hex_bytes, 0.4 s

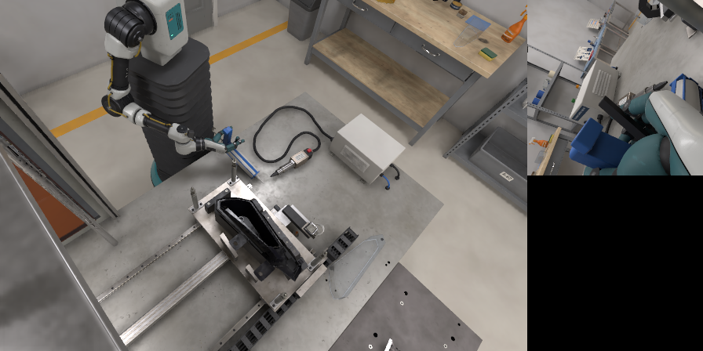R -17 1017 798, 70 -9 71, 71 20 -68, 48, tips 27 18 125, 25 98 127, 3 65 126, -11 64 123, -24 79 110. Base. Camera 1182, 10 86 50, 99 -11 0

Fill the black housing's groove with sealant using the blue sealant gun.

7898207F4803828744AA27C981A7FF8008008008008008007FE7E97EF800800800800800800
